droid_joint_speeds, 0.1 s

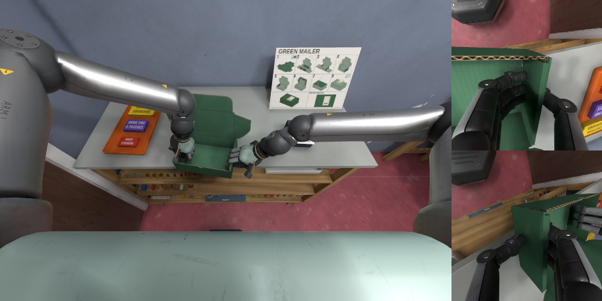R joints 86 45 -113 121 -33 -10 77, 439 -34 878, 12 56 -82, 16 80 58, 5, tips 0 -10 141, 23 13 146, 0 13 146, -23 13 146. L joints 102 23 -126 105 -69 -3 67, 495 194 860, 6 24 -97, 21 95 25, 4, tips 0 15 145, 23 -7 143, 0 -7 143, -23 -7 143. Torso joints 753. Base. Head 0 57. Camera 125 -3 1466, 54 0 -84, 0 -100 0

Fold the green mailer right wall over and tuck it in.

[0.23, -0.43, 0.03, -0.05, -0.62, -0.15, 0.55, 1.00, 0.000, -0.012, 0.007, 0.000, -0.009, -0.005, 0.000, 0.000, 0.000, 0.000, -0.011, -0.011, 0.00, 0.00, 0.00, 0.00, 0.00, 0.00, 0.00, 1.00, 0.000, 0.000, 0.000, 0.000, 0.000, 0.000, 0.000, 0.000, 0.000, 0.000, 0.000, 0.000, 0.000, 0.000, 0.000, 0.00, 0.00, 0.00]
